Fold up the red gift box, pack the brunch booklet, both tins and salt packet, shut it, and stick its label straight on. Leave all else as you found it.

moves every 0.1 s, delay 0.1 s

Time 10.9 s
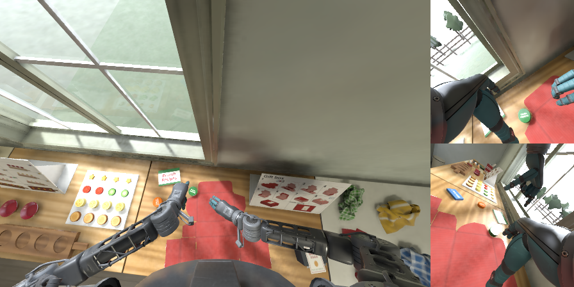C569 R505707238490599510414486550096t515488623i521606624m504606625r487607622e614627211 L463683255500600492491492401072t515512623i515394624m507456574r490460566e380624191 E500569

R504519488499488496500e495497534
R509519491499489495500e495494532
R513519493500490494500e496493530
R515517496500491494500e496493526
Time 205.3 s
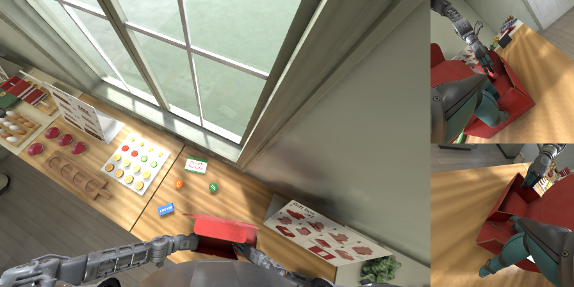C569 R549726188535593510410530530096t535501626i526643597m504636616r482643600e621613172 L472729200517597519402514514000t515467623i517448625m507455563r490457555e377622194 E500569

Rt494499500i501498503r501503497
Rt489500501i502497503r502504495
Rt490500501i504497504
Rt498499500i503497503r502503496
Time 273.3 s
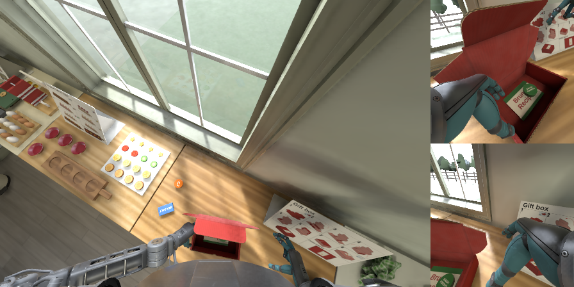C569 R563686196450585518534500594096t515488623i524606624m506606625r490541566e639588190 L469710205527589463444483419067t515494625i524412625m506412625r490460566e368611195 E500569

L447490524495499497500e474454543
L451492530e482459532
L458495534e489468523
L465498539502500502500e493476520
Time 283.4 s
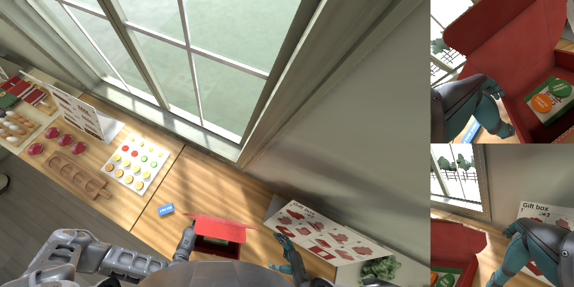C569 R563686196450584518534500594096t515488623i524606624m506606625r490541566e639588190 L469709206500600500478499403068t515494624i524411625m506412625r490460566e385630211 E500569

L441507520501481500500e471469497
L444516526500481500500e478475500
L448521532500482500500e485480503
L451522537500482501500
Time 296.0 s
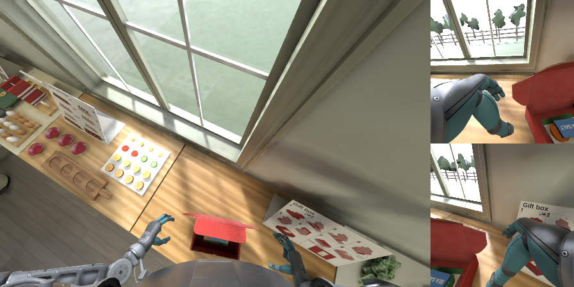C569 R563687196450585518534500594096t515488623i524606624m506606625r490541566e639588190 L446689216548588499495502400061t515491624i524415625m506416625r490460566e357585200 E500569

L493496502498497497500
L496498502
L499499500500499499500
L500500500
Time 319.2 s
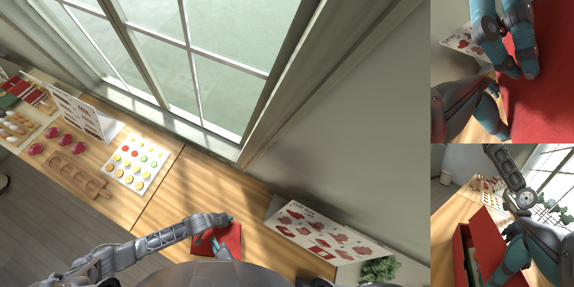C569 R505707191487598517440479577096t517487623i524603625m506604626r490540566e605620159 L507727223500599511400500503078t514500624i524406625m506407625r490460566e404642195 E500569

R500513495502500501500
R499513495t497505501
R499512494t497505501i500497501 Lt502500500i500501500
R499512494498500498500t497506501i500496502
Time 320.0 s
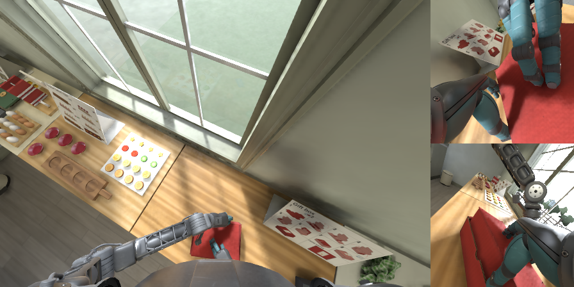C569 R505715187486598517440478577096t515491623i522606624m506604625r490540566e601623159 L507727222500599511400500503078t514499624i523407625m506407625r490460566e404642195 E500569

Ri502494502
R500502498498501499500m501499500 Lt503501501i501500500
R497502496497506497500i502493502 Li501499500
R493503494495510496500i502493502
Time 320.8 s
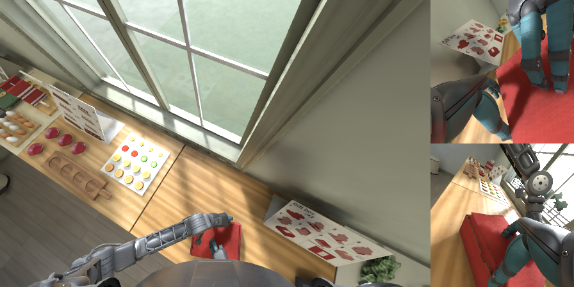C569 R502719185495600509452490587095t513493624i525601626m507604625r490540566e593623153 L506727222500599511400500503072t515497625i523410626m506409625r490460565e404642195 E500569

R499507498495501498500 Lt500503499i500497500m500497500r500500501
R500503498498501499500t501499500i500501500 Lt500510499
Ri499502500m501498501
Ri499502499m501497501 Lt501506499
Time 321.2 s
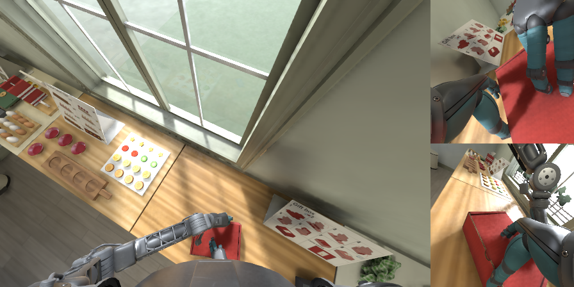C569 R502720184497600506453494588096t515490624i525601626m506606624r490540566e591624152 L507727222500599511400500503076t514498625i523408626m506407625r490460565e404642195 E500569

R501501499i499502499m501496501 L500497501
R504494499i499503499 L500487503
R509486498i499505498m501495501 L500476506
R512482498m500499500 L501470507t500498501
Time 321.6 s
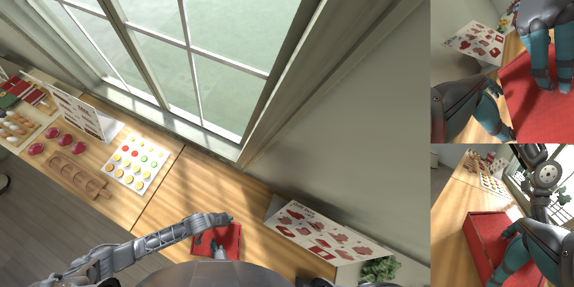C569 R503718184497600505453494588096t515490624i523600626m507603625r490540566e592623152 L507723223500599511400500503080t515502624i523407626m506407625r490460566e403641195 E500569

R514482498500499500500i500504499m500501500 L498471507
R517483497499498499500 L486475501500497500500
R521484495499498499500i501503499 L471480495500494500500t500499500
R525485492499497500500 L458485488501492500500
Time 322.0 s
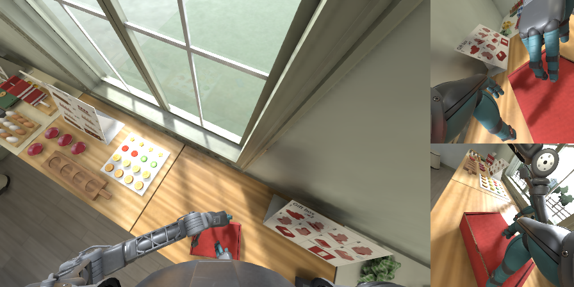C569 R512710188498600504451496587096t515490624i523603625m507603625r490540566e601617156 L504710229500599511400500500078t515500625i523407626m506407625r490460566e400638199 E500569

R531487491499495500500 L452487486501491500500
R534488490499495499500e534482518 L450487486501491501500
R534489491499495499500e534485526 L450488486501490501500
R534489491499495499500e532483526 L450488486501490500500
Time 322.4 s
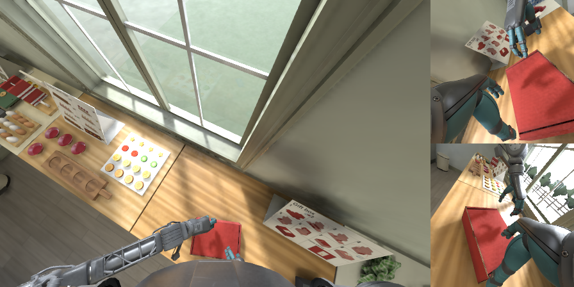C569 R524704179498600502445497584096t515490624i524601626m507603625r490540566e613609156 L482705219498599512401500486078t515500625i523407626m506407625r490460566e382625186 E500569

R534488490499495499500e528479522 L450488486501490500500
R533488489499495499500e527480526 L449488486502490501500
R532489490499496499500e523482527 L454489486502491501500e478452492
R520494495500498499500 L472493491
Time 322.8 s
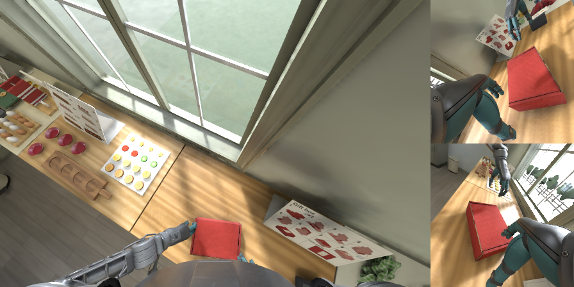C569 R538699175499600500439499579096t515490624i524601626m507603625r490540566e626601167 L460700213496599513404500471078t515500625i523407626m506407625r490460566e368604178 E500569

R507498499 L491498498500498500500
L499500500
hold
B500500499
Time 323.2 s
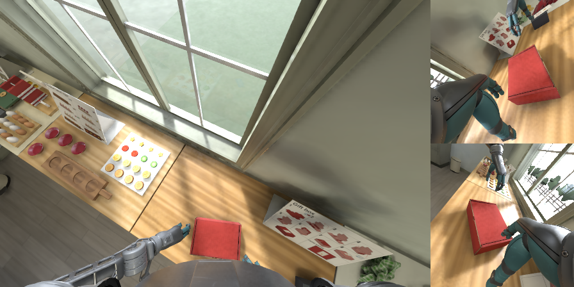C569 R542698174500600500438500579096t515490624i524601626m507603625r490540566e630598171 L455699212496599513405500468078t515500625i523407626m506407625r490460566e365596178 E500569

B498496493
B494489482
B490481469
B487474456
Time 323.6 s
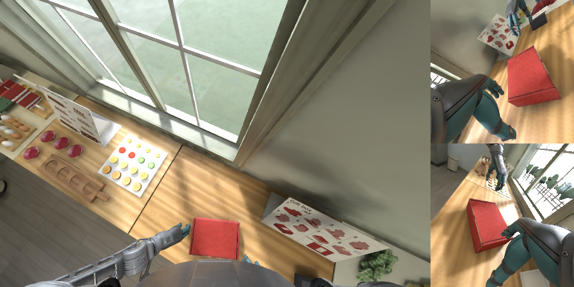C569 R544696176500600500440500580096t515490624i524601626m507603625r490540566e631596174 L458696215496599513405500470078t515500625i523407626m506407625r490460566e366594182 E500569

B485467445
B484461437
B484456431
B485452426
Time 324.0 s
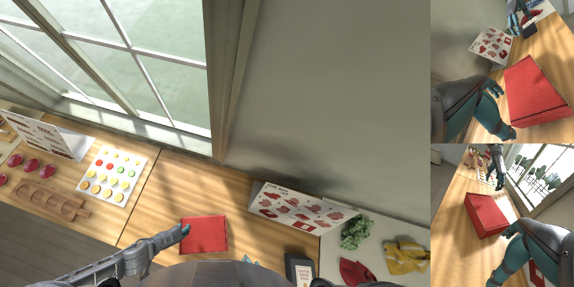C569 R545702171500600500439500580096t515490624i524601626m507603625r490540566e631602172 L458702210496599513405500470078t515500625i523407626m506407625r490460566e366600175 E500569

B487450424
B491450425
B494452429
B496456435
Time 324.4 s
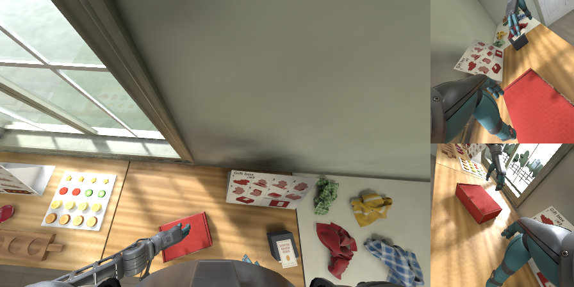C569 R547696173500600501443500582096t515490624i524601626m507603625r490540566e634596165 L463696216497599514403500475078t515500625i523407626m506407625r490460566e370594188 E500569

B499462443
B501469452
B502477463
B502485476
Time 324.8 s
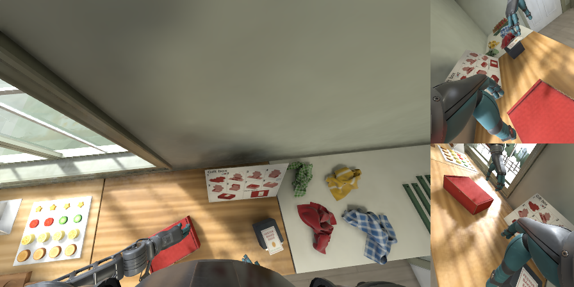C569 R544696177500600500439500579096t515490624i524601626m507603625r490540566e631596175 L458697215496599513405500470078t515500625i523407626m506407625r490460566e366594181 E500569

B501493489
hold
hold
hold
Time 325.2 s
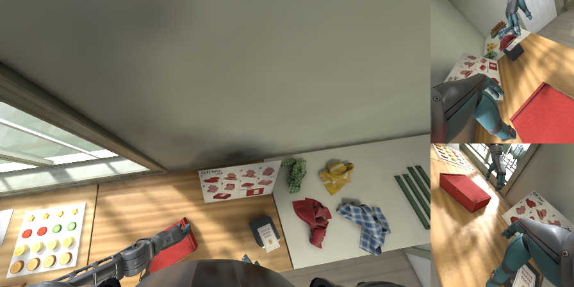C569 R543700180500600500439500579096t515490624i524601626m507603625r490540566e631600177 L457701219496599513405500469078t515500625i523407626m506407625r490460566e366598186 E500569

hold
hold
Ri499503499m499497500
Rt500499500i497503499m498480496
Rt500498499i494504498m498453480
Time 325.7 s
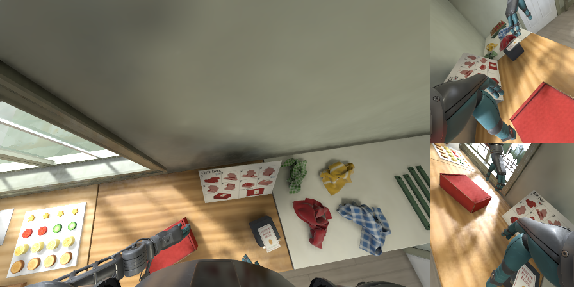C569 R543700180500600500439500579095t515490624i522603625m506596625r490540566e631600177 L457701219496599513405500469078t515500625i523407626m506407625r490460566e366598186 E500569

Ri493503498m500448457
Rm502467458
Rm501488475
hold
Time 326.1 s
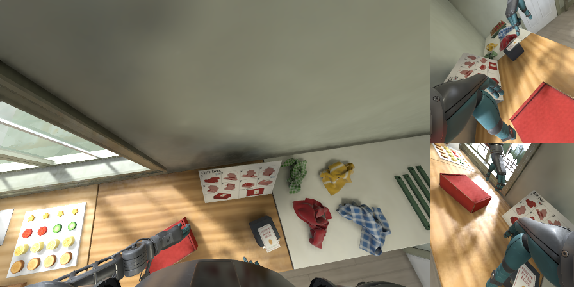C569 R543700180500600500439500579070t515489623i516602625m506545581r490540566e631600177 L457701219496599513405500469078t515500625i523407626m506407625r490460566e366598186 E500569

Rt500499500m500499495
hold
hold
hold
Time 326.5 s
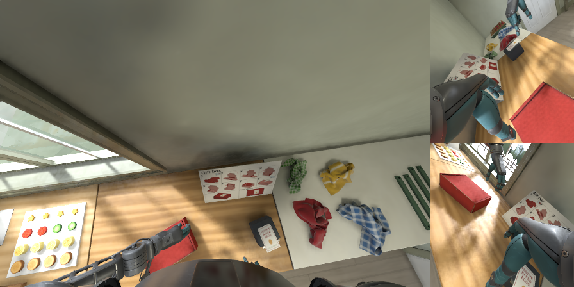C569 R543700180500600500439500579070t515488623i515602625m506544575r490540566e631600177 L457701219496599513405500469078t515500625i523407626m506407625r490460566e366598186 E500569

R510506500506502503500t500503501i500497500
R519512500511504506500t500512501i500489500
R523513499513505507500
R524514500514505508500t500512500i500493499
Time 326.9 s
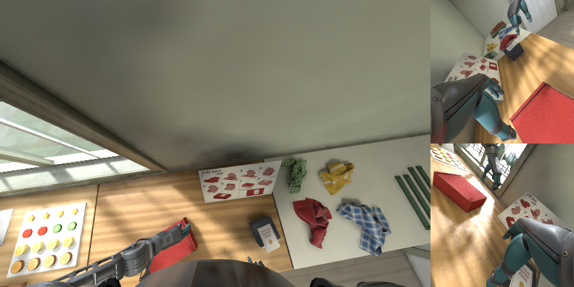C569 R548704180495599511442488581057t515496625i515593627m506544575r490540566e631600177 L457701219496599513405500469078t515500625i523407626m506407625r490460566e366598186 E500569

R532519500518507510500t500511500i500491499
R540523501523509513500t500513500i500488500
R541523501524509514500t500513500i500488500
R539521502522508513500t500511500
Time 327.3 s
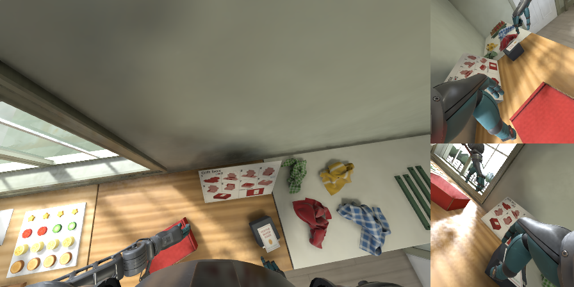C569 R563712182482589541456455578037t515510624i515580625m506544575r490540566e627606175 L457701219496599513405500469078t515500625i523407626m506407625r490460566e366598186 E500569

R533517502519507511500t500509500i500495500
R525513502514506508500t500502500i500496500
R521512502511505506500t500502500
R521512503511505506500t500502500i500496500
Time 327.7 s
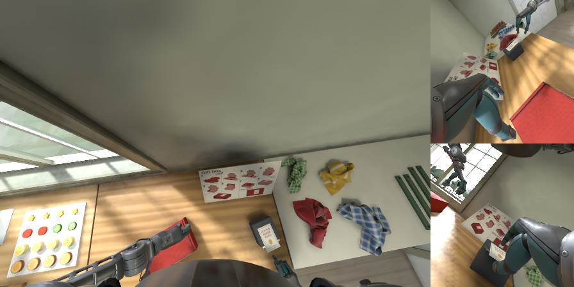C569 R575717183474572564472431566024t515519624i516574625m506543575r490540566e614619170 L457701219496599513405500469078t515500625i523407626m506407625r490460566e366598186 E500569

R515508502508504504500t500509498i500490498m500500497r500500498
Rt500503499i500497499m500500499r500499500
Rt500499500i500503500m500500501r500500501
Ri499506501
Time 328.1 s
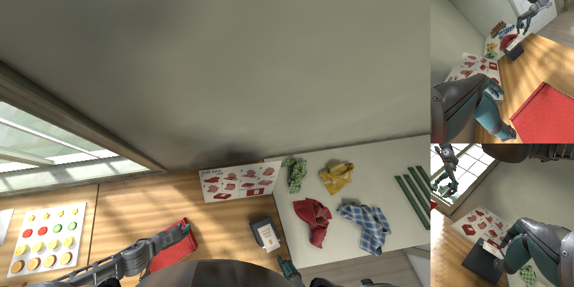C569 R580720184473564572478423560016t515524623i516568624m506543573r490540565e604628169 L457701219496599513405500469078t515500625i523407626m506407625r490460566e366598186 E500569

R500501500500500500500
R498504505
R495508513
R493509518
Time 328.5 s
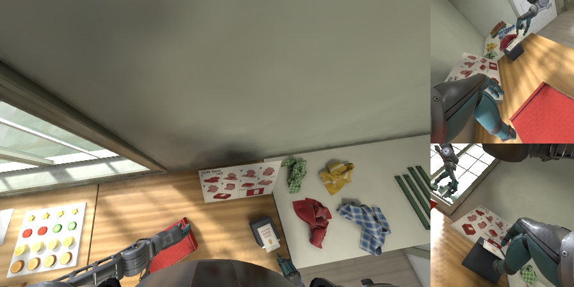C569 R580721186473564572478424560021t515522624i515573625m506543575r490540566e603628170 L457701219496599513405500469078t515500625i523407626m506407625r490460566e366598186 E500569

R494506517
R495504515
R495502513
R496501510
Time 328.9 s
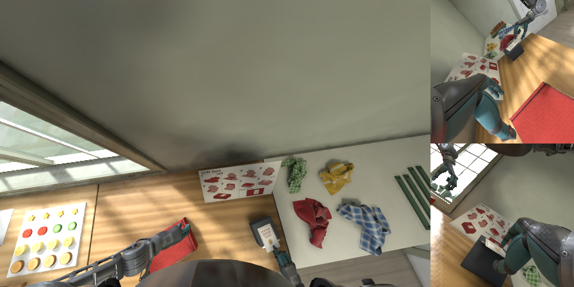C569 R577723193473564572478424560021t515522624i515573625m506543575r490540566e604629172 L457701219496599513405500469078t515500625i523407626m506407625r490460566e366598186 E500569

hold
R500500501
hold
Rt500501500i500499500
Rt500505500i500495500
